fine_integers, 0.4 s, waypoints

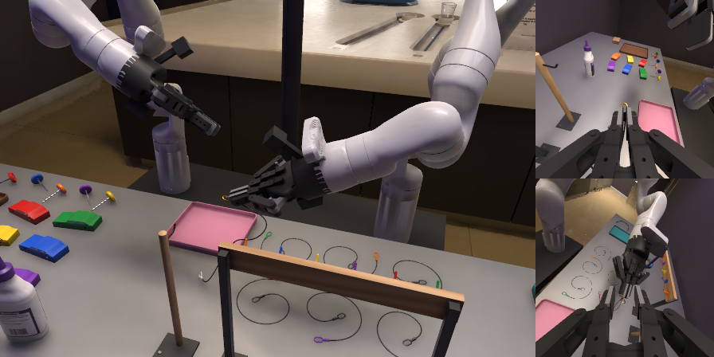R 435 10 315, 0 88 -48, 85 26 46, 28. L 468 97 213, 15 -88 -44, -95 -25 16, 3. Camera 1007 348 603, -80 -31 -52, -36 93 0
43465,957,31475,-11413,-20507,-12080,2775,46791,9674,21261,17831,-12390,9498,321

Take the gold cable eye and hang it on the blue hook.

44760,3101,31176,-11902,-15226,-12811,2775,45899,11147,26087,14446,-12453,10841,11
